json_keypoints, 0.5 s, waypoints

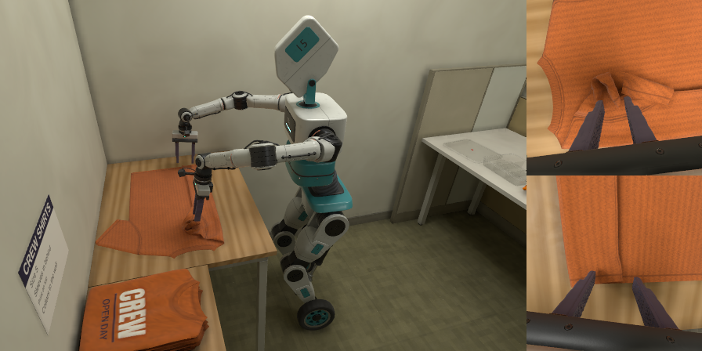R 630 -326 833, 9 2 -100, 100 -2 9, 68. L 567 184 847, 20 3 -98, 14 -99 0, 37. Base. Camera 496 1398 1771, -14 -84 -52, -99 16 2
{"right": {"points": [619.7, -328.5, 953.0, 586.7, -325.2, 829.6, 673.9, -326.9, 837.3]}, "left": {"points": [543.0, 180.9, 964.4, 571.1, 155.9, 847.0, 563.3, 212.2, 846.9]}, "base": [0.0, 0.0, 0.000]}

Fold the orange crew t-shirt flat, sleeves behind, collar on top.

{"right": {"points": [615.1, -321.0, 971.7, 599.1, -304.4, 847.6, 672.2, -330.3, 859.5]}, "left": {"points": [543.1, 180.9, 964.3, 571.1, 155.9, 846.9, 563.4, 212.2, 846.8]}, "base": [0.1, 0.0, 0.000]}
